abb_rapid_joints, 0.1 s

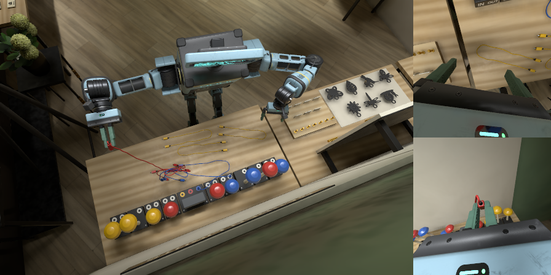R joints 150 77 -66 94 81 -78 17, 499 -512 1403, 95 0 -31, 0 -100 0, 13. L joints 126 75 -86 136 93 -89 44, 385 300 1003, 19 -6 -98, -29 -96 0, 110. Torso joints 410. Base. Camera 835 -269 2208, -33 13 -94, 24 97 5
T_ROB_R: MoveAbsJ [149.9,76.6,-65.7,94.2,80.5,-77.6,16.9], vmax, fine, tool0;
T_ROB_R: g_MoveTo 12.8;
T_ROB_L: MoveAbsJ [125.6,74.9,-85.8,135.8,93.1,-89.4,44.2], vmax, fine, tool0;
T_ROB_L: g_MoveTo 110.0;
Set_torso [409.7];
Set_base [0.0,0.0,0.0];

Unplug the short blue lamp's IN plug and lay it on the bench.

T_ROB_R: MoveAbsJ [150.1,76.3,-65.5,93.9,80.7,-77.8,17.5], vmax, fine, tool0;
T_ROB_R: g_MoveTo 0.0;
Set_base [0.1,0.0,0.0];
